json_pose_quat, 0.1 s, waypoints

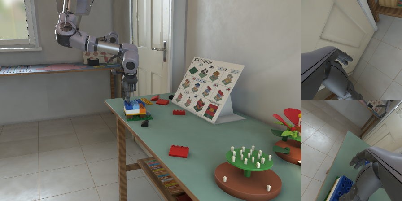R 285 -439 84, 2 -6 -100, -9 99 -6, 77, tips 14 -1 124, 25 91 126, 5 91 125, -11 40 66, -27 38 60. L 219 358 151, -47 26 -85, -88 -3 48, 96, tips 15 12 123, 26 -105 124, 5 -106 125, -16 -106 122, -39 -101 104. Base. Camera 254 -1757 428, 11 96 -26, 99 -12 0
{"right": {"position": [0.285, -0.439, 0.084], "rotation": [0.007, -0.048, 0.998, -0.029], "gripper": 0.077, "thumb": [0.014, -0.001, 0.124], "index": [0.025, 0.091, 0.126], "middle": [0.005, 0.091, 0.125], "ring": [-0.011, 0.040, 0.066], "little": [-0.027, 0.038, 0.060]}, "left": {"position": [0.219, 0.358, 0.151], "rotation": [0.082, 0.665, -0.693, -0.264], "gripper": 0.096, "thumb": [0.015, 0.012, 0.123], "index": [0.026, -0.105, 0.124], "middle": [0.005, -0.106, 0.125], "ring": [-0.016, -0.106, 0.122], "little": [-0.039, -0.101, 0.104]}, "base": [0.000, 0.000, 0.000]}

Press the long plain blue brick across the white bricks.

{"right": {"position": [0.286, -0.442, 0.095], "rotation": [0.001, -0.049, 0.999, 0.000], "gripper": 0.070, "thumb": [0.015, 0.005, 0.124], "index": [0.024, 0.091, 0.126], "middle": [0.005, 0.092, 0.125]}, "left": {"position": [0.219, 0.358, 0.152], "rotation": [0.083, 0.665, -0.693, -0.264], "little": [-0.040, -0.102, 0.103]}}
